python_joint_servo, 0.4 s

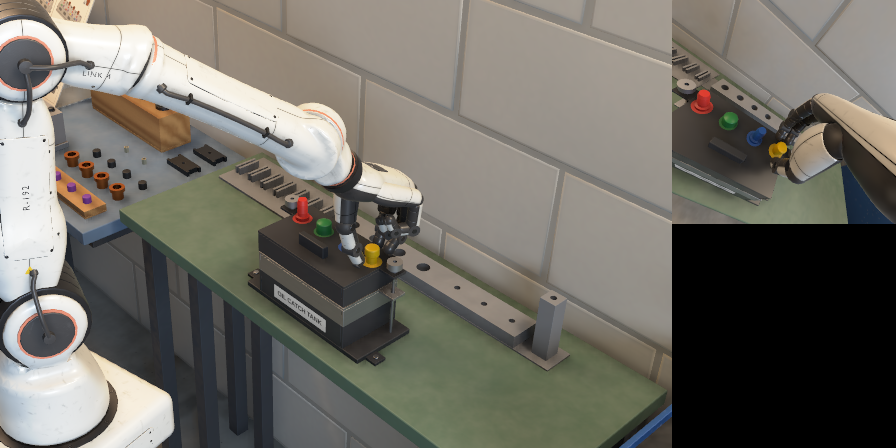R joints 29 -3 126 26 23 -49, 547 -200 161, 5 -2 -100, 97 -22 6, 35, tips 22 38 177, 34 95 178, 9 95 178, -14 57 93, -30 55 85. Torso joints 505. Base. Camera -578 -896 1059, 69 47 -54, 57 -82 2
arm.servo_j([0.504, -0.044, 2.206, 0.448, 0.398, -0.848])
arm.gripper.move(0.035)
arm.move_thumb(0.022, 0.038, 0.177)
arm.move_index(0.034, 0.095, 0.178)
arm.move_middle(0.009, 0.095, 0.178)
arm.move_ring(-0.014, 0.057, 0.093)
arm.move_little(-0.030, 0.055, 0.085)
torso.move(0.505)
base.move(0.000, 0.000, 0.000)

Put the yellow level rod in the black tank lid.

arm.servo_j([0.502, -0.096, 2.154, 0.300, 0.503, -0.745])
arm.gripper.move(0.059)
arm.move_thumb(0.022, 0.024, 0.177)
arm.move_index(0.034, 0.108, 0.178)
arm.move_middle(0.009, 0.109, 0.178)
arm.move_little(-0.030, 0.056, 0.084)
